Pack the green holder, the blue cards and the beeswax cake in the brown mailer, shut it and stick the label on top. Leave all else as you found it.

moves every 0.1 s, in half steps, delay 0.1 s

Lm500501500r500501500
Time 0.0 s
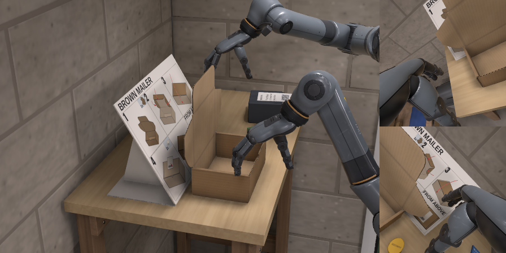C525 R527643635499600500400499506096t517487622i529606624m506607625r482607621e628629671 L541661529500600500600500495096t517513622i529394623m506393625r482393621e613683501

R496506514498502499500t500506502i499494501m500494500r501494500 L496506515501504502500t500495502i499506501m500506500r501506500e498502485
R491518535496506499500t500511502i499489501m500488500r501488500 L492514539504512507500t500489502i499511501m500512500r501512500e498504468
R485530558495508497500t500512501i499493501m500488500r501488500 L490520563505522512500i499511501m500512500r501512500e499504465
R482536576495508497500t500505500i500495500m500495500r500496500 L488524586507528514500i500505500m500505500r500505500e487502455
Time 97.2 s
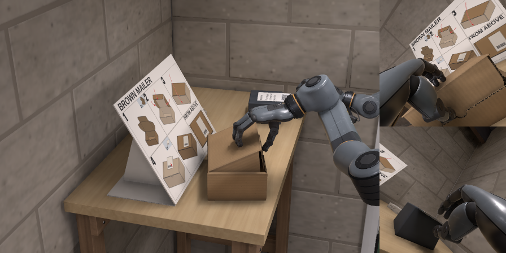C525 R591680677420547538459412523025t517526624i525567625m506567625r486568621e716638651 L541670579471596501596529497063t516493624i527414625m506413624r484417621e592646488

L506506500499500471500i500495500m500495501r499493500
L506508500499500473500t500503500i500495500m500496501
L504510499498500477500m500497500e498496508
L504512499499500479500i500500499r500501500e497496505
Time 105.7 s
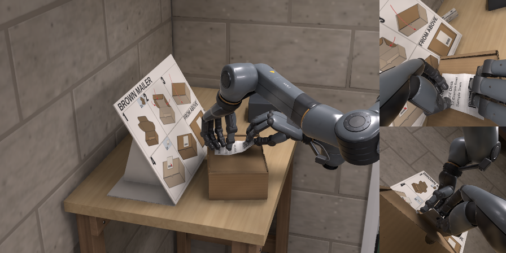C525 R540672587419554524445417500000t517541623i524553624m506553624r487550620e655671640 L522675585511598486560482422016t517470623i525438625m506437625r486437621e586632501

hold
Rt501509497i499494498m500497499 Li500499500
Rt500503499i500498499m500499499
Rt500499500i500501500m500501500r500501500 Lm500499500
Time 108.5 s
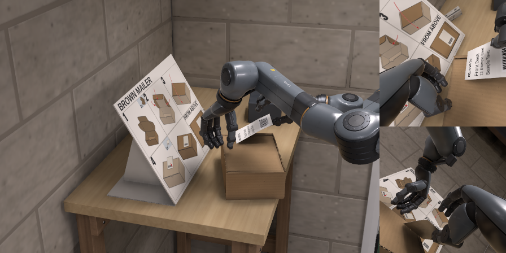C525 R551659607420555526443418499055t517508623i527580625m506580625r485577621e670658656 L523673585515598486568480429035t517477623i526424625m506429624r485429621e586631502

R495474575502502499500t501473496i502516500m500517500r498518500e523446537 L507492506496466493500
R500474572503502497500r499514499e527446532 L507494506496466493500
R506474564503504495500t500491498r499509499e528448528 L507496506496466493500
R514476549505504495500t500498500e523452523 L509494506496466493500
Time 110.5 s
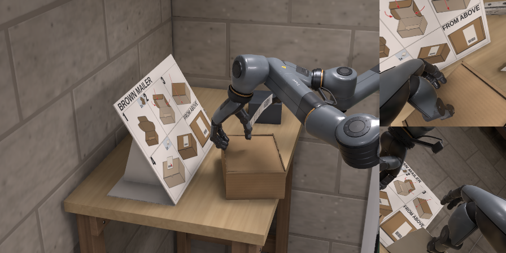C525 R553651627424557531440420498082t517498623i528596625m506597625r483597621e678641665 L534670588534594507591468474047t517485623i527420625m506421624r485421621e588636501

L523522498
L506530500
L499526502498502499500
L502522501492504500500
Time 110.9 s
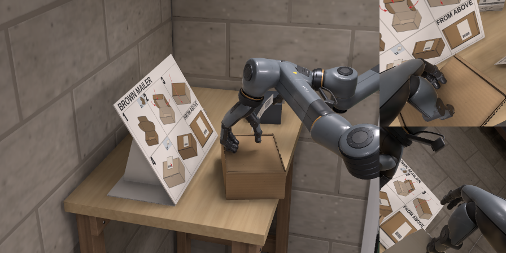C525 R553651627424557531440420497084t516496623i528596625m506597625r483597621e678641665 L537674587534594506591469474046t517485623i526421624m506424623r485424620e588638500

L504518501485504500500m500497501r500497501
Rt501500500 L504520501483506502500i500500501r500496501
L504516501484506500500i500501501m500496501
L504502499488504497500r500499500
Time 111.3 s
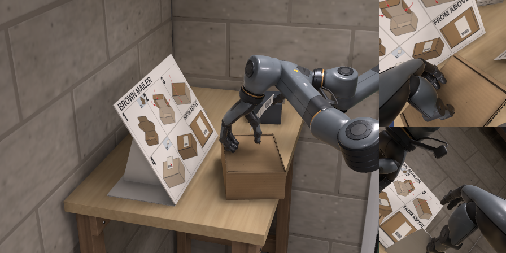C525 R554651627424557531440420497084t517496623i528596625m506597625r483597621e678641665 L537674588530595496592470474046t517485623i526422624m506422624r485421621e588636504

L509488496m500497501r500501500e495486503
L536482495m500500501e496498484
L561484495m500501500
L550504497
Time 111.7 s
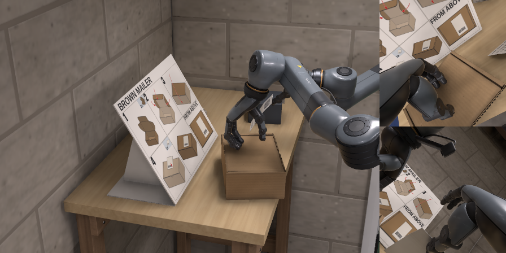C525 R553651627424557531440420497084t517496623i528596625m506597625r483597621e678641665 L544671587531595493591468474047t517485623i526422625m506420625r485421621e588636501

Rt499500500 L521520499m500501499
L504528501498500499500
L499526502500500500500
L502520499505498495500i500498500
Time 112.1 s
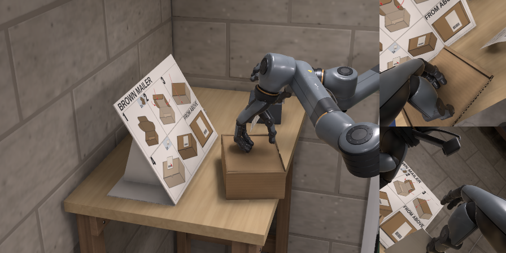C525 R553651627424557531440420497084t517496623i528596625m506597625r483597621e678641665 L546674587530595494591469474044t517485623i526425624m506423624r485422621e589638500

L503518495512496493500i500496501
L503518495515494491500i500495500m500498501
Rt500501501 L503516497515494491500i500495501m500498502
Li500495500
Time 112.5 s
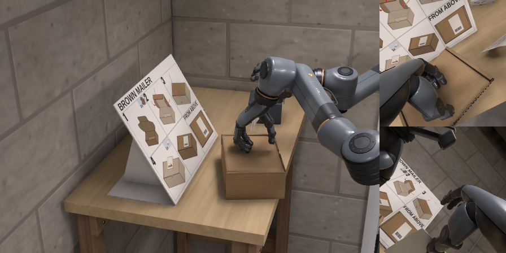C525 R553651627424557531440420497084t516496624i528596625m506597625r483597621e678641665 L546674587532595505592470474046t517485623i526422624m506423623r485423620e589642496

L504518499504498493500m500497502r500498501
Li500497500
Lm500496502
Rt500500499
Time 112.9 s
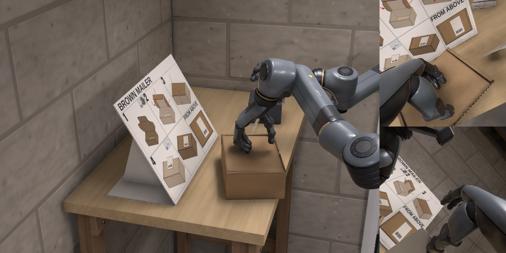C525 R554651627424557531440420497083t517497624i528596625m506597625r483597621e678641665 L546674587532594506592470474047t517485623i527420625m506423624r485423620e590642496

Li500499500m500495502r500497502
hold
R496502501
Rt500499500 Li500501500m500494502
